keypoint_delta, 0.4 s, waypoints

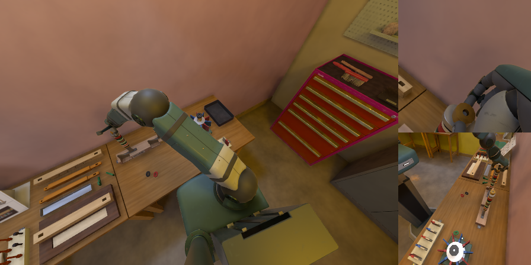R -494 685 432, -20 97 -16, -66 -1 75, 12, tips 17 27 107, 18 65 108, 7 43 64. Base. Camera 978, 0 84 54, 100 0 0

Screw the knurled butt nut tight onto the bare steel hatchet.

R525510506435479492458479480t501504497i501493497m500501499 B500500500
